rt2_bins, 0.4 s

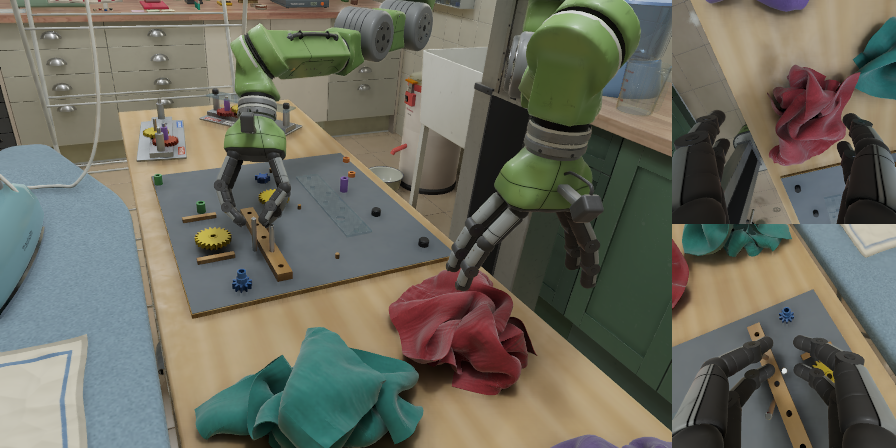R 615 232 78, 23 53 -81, 92 -40 0, 22, tips 18 -19 146, 18 18 147, -18 19 147, -18 -19 147. L 377 536 122, 0 0 -100, 95 -32 0, 126, tips 18 74 147, 18 -74 147, -18 -74 147, -18 74 147. Base. Camera 787 893 454, -37 -79 -49, -91 40 4

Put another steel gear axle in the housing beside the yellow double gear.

0 128 128 127 128 128 128 227 127 131 128 128 124 128 128 124 128 128 132 128 128 128 128 128 128 128 0 128 128 128 128 128 128 128 128 128 128 128 128 128 128 128
